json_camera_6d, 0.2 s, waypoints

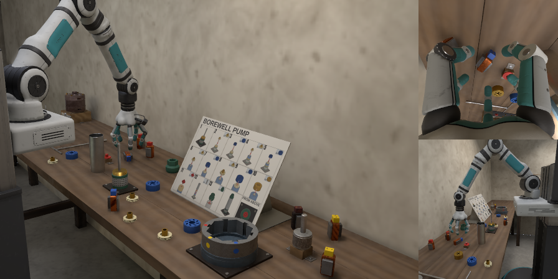R -348 11 1886, -5 93 38, -100 -6 0, 87, tips 0 -52 147, 49 -16 147, 30 41 146, -30 41 146, -49 -16 147. Base. Camera 638, 2 -96 -28
{"arm": {"position": [-0.348, 0.011, 1.886], "rotation": [-0.024, 0.375, -0.927, -0.998, -0.056, 0.003], "gripper": 0.087, "thumb": [0.000, -0.052, 0.147], "index": [0.049, -0.016, 0.147], "middle": [0.030, 0.041, 0.146], "ring": [-0.030, 0.041, 0.146], "little": [-0.049, -0.016, 0.147]}, "base": [0.000, 0.000, 0.000]}

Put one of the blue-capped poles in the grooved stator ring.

{"arm": {"position": [-0.349, 0.018, 1.890], "rotation": [-0.015, 0.375, -0.927, -0.999, -0.053, -0.005], "gripper": 0.087, "thumb": [0.000, -0.052, 0.146], "index": [0.050, -0.016, 0.147], "middle": [0.030, 0.041, 0.147], "ring": [-0.030, 0.041, 0.147], "little": [-0.049, -0.016, 0.147]}, "base": [0.000, 0.000, 0.000]}
